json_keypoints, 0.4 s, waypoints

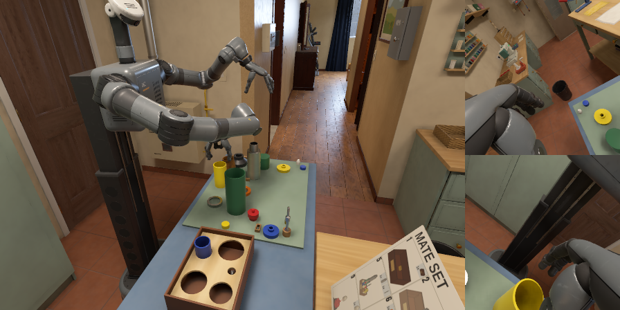R 405 -56 155, 0 0 -100, -98 17 0, 72, tips 17 3 124, 28 91 125, 6 91 124, -13 40 67. L 567 215 376, 0 0 -100, -100 0 0, 96, tips 17 13 122, 29 -106 123, 6 -107 125, -18 -107 121. Base. Camera 589 -1009 663, -12 88 -46, 99 11 -4
{"right": {"points": [405.5, -56.0, 274.9, 450.3, -64.4, 154.9, 360.1, -48.4, 155.0], "thumb": [17.1, 2.7, 123.6], "index": [27.6, 90.9, 124.8], "middle": [5.6, 90.8, 124.5], "ring": [-13.1, 40.4, 66.6]}, "left": {"points": [567.0, 214.9, 496.4, 508.9, 214.9, 376.4, 624.9, 214.9, 376.3], "thumb": [17.0, 12.7, 122.0], "index": [29.1, -106.0, 123.5], "middle": [5.6, -106.9, 124.6], "ring": [-18.0, -107.0, 121.0]}, "base": [0.0, 0.0, 0.000]}

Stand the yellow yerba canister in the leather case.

{"right": {"points": [406.4, -58.7, 257.9, 447.5, -65.2, 137.1, 360.8, -50.6, 138.8], "thumb": [17.1, 5.7, 123.6], "index": [27.6, 88.9, 124.8], "middle": [5.6, 87.8, 124.5], "ring": [-13.3, 40.6, 66.1]}, "left": {"points": [566.9, 214.9, 496.3, 508.8, 214.9, 376.4, 624.8, 214.9, 376.3]}}
